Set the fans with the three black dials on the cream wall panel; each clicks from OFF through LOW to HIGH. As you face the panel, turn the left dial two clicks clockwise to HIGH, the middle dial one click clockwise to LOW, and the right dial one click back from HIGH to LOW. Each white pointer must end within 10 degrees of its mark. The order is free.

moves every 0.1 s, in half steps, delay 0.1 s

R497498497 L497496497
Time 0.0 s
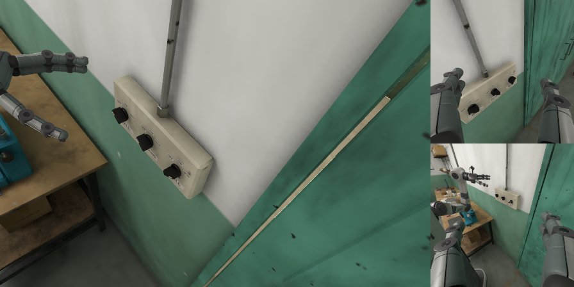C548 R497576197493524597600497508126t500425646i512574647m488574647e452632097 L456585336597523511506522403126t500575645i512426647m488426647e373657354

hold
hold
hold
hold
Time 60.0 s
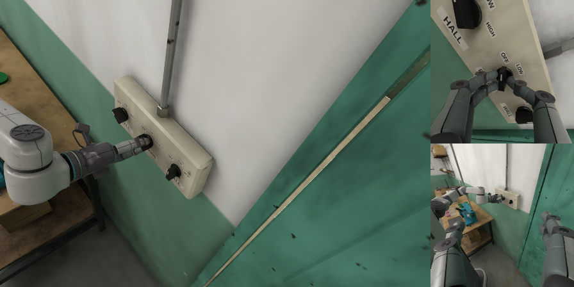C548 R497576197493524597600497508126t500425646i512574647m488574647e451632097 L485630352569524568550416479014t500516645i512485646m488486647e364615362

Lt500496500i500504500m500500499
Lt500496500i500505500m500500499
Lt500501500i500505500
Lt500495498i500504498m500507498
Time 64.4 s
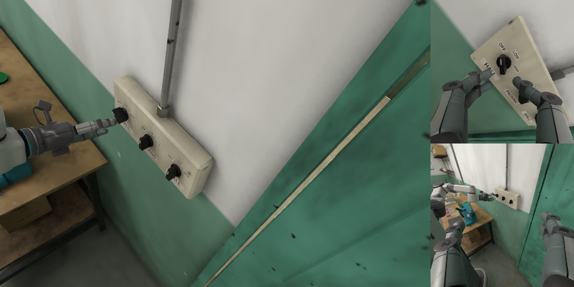C548 R497576197493524597600497508126t500425646i512574647m488574647e452632097 L460630363569524568555421472036t500527646i512474647m488474647e331604351

L488496511490496491500
hold
hold
L500496497500500500500
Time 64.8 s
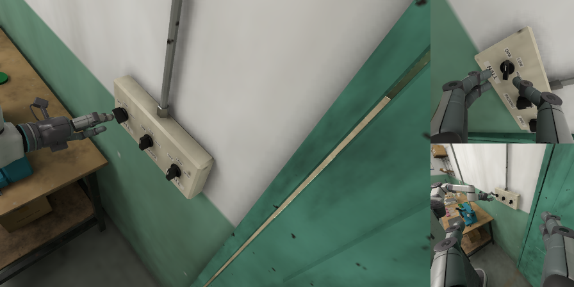C548 R497576197493524597600497508126t500425646i512574647m488574647e452632097 L459630365569524568550416479036t500527646i512474647m488474647e328604349

hold
hold
hold
hold
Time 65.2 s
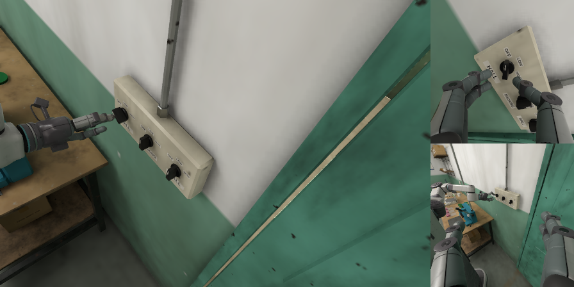C548 R497576197493524597600497508126t500425646i512574647m488574647e452632097 L459630365569524568550416479036t500527646i512474647m488474647e328604350

hold
hold
hold
hold
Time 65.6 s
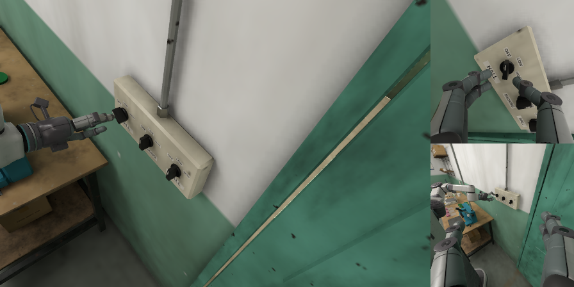C548 R497576197493524597600497508126t500425646i512574647m488574647e452632097 L459630365569524568550416479036t500527646i512474647m488474647e328604350

hold
hold
hold
hold
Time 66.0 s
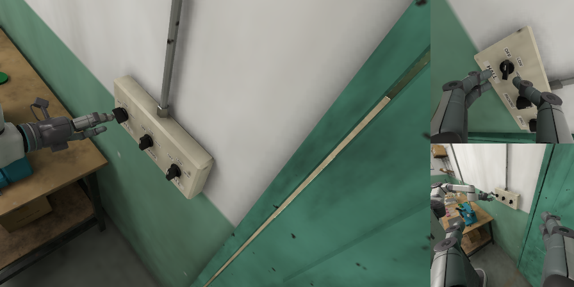C548 R497576197493524597600497508126t500425646i512574647m488574647e452632097 L459630365569524568550416479036t500527646i512474647m488474647e328604350

L505498507t500498500i500501500m500501500
L514498515t500494500i500505500m500505500
L521498519
L521496519t500494500i500505500m500505500
